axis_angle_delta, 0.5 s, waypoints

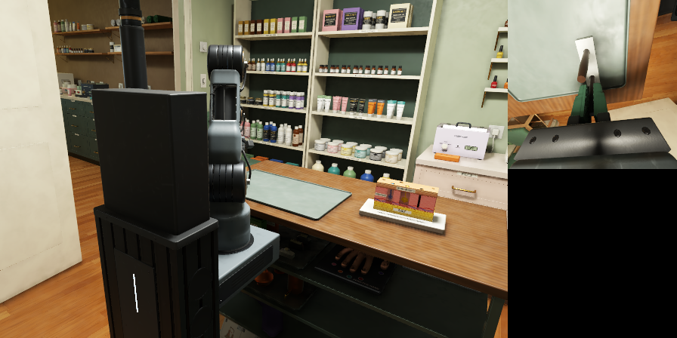R 391 260 91, -1 -1 -100, -100 4 1, 8. Base. Camera -559 -492 432, 79 54 -28, 57 -82 3

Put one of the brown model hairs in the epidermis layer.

position: 1.7 -2.5 5.0; rotation: 0.14 -0.99 0.04 0.4; gripper: 0.0
base: 0.0 -0.1 0.1
